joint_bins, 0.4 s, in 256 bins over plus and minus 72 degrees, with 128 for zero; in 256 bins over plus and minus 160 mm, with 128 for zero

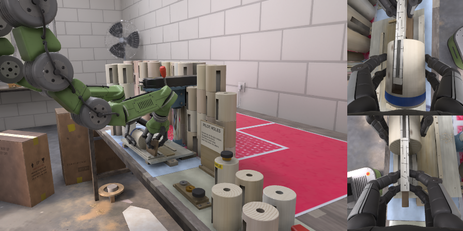R joints -1 11 18 69 64 -109 52, 566 -68 89, 12 49 -86, 97 -25 0, 5, tips 18 -10 144, 18 11 144, -18 10 144, -18 -10 144. L joints 0 8 44 33 62 -90 1, 599 54 79, 16 -56 -81, -91 23 -34, 74, tips 19 46 146, 18 -44 146, -18 -42 146, -18 45 146. Torso joints 736. Base. Camera -152 -965 466, 67 71 -22, 72 -69 -2

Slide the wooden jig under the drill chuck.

128 128 128 128 128 128 128 0 128 129 128 128 127 127 128 127 127 128 128 128 125 126 129 129 127 130 130 120 128 128 128 128 128 128 128 128 128 128 128 128 128 128 128 128
